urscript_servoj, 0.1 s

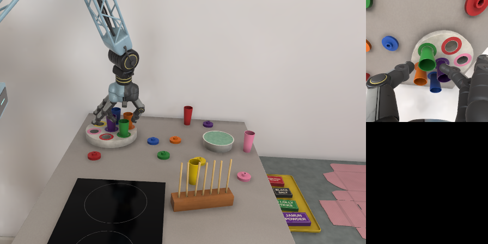R joints 12 37 34 122 -16 21 -142, 587 217 111, 3 25 -97, -99 14 1, 57, tips 0 -41 176, 30 113 167, 0 39 178, -30 111 168. Torso joints 662. Camera 452 -1009 687, 27 86 -43, 96 -27 7
servoj([0.2146, 0.6392, 0.5935, 2.1339, -0.2864, 0.3751, -2.4768])
rq_move(160)
set_thumb([0.000, -0.041, 0.176])
set_index([0.030, 0.113, 0.167])
set_middle([0.000, 0.039, 0.178])
set_ring([-0.030, 0.111, 0.168])
set_torso([0.662])

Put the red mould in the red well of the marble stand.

servoj([0.2261, 0.6212, 0.6227, 2.0844, -0.2716, 0.4529, -2.4780])
rq_move(147)
set_thumb([0.000, -0.045, 0.176])
set_index([0.030, 0.120, 0.162])
set_middle([0.000, 0.043, 0.178])
set_ring([-0.030, 0.117, 0.164])
